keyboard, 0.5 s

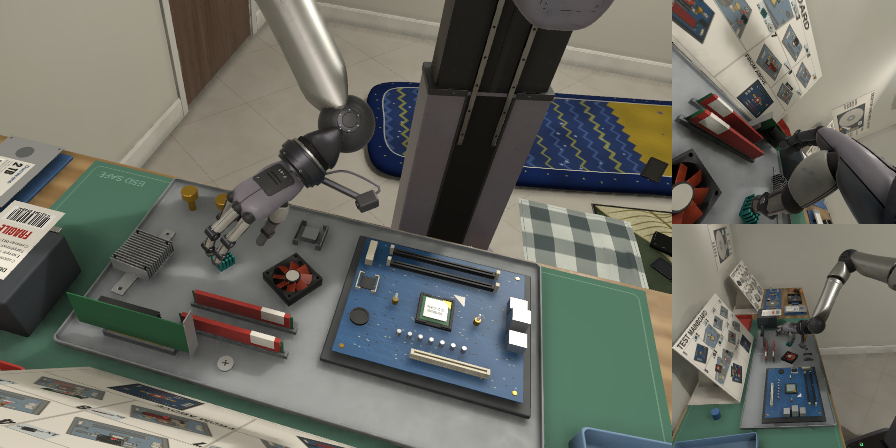R -92 482 412, -42 90 -13, -64 -39 -67, 64, tips 13 1 104, 20 78 106, 5 77 105, -8 34 56. Base. Camera 1361, 4 73 69, 100 -6 0

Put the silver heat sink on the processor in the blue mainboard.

> a43 f2 w9 k5 e19 l7
